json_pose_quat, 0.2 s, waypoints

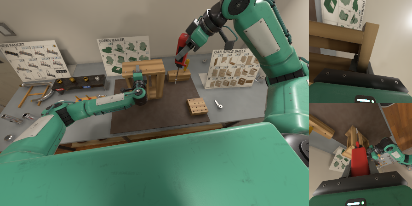R 506 -179 443, 29 42 -86, -83 56 0, 42. L 638 14 276, 100 -1 0, 0 0 100, 18. Base. Head -9 58. Camera 125 -11 701, 52 -8 -85, -15 -99 0
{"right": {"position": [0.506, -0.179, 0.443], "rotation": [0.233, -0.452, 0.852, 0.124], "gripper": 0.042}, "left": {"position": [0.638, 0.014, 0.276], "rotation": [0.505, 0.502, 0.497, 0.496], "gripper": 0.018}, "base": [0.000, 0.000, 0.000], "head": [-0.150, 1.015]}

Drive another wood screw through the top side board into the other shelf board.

{"right": {"position": [0.535, -0.134, 0.476], "rotation": [0.241, -0.409, 0.872, 0.116], "gripper": 0.032}, "left": {"position": [0.638, 0.014, 0.278], "rotation": [0.507, 0.500, 0.495, 0.498], "gripper": 0.000}}
